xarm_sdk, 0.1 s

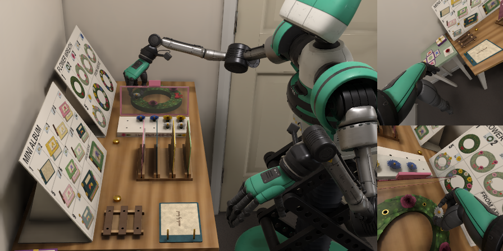R 608 -438 42, 0 1 -100, 82 57 1, 15, tips 16 25 124, 16 66 125, 7 45 63, -10 42 56, -22 42 51. L 360 473 206, 0 0 -100, -100 0 0, 96, tips 15 12 123, 21 -106 124, 4 -106 125, -13 -107 122, -28 -104 102. Base. Camera 630 1263 924, -12 -85 -52, -99 12 3
right.set_servo_cartesian([608.2, -438.3, 42.3, 179.7, -0.2, 125.1])
right.set_gripper_position(136)
right.move_thumb(15.9, 25.2, 123.9)
right.move_index(15.7, 66.3, 125.1)
right.move_middle(6.7, 44.7, 63.1)
right.move_ring(-9.9, 42.4, 56.1)
right.move_little(-21.9, 42.1, 51.0)
left.set_servo_cartesian([360.1, 472.9, 206.1, -180.0, 0.0, -90.1])
left.set_gripper_position(850)
left.move_thumb(15.0, 12.0, 123.1)
left.move_index(21.1, -105.6, 124.2)
left.move_middle(4.0, -106.2, 125.3)
left.move_ring(-12.6, -106.9, 121.5)
left.move_little(-28.2, -104.4, 102.2)
base.move(0.0, 0.0, 0.0)

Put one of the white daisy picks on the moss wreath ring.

right.set_servo_cartesian([608.3, -438.2, 38.3, 179.7, -0.2, 125.0])
right.set_gripper_position(0)
right.move_thumb(17.1, 36.1, 121.2)
right.move_index(17.0, 55.6, 122.2)
right.move_middle(6.7, 44.8, 63.1)
right.move_ring(-10.0, 42.7, 56.1)
right.move_little(-21.5, 42.1, 50.9)
left.set_servo_cartesian([360.2, 473.1, 206.0, -180.0, 0.0, -90.1])
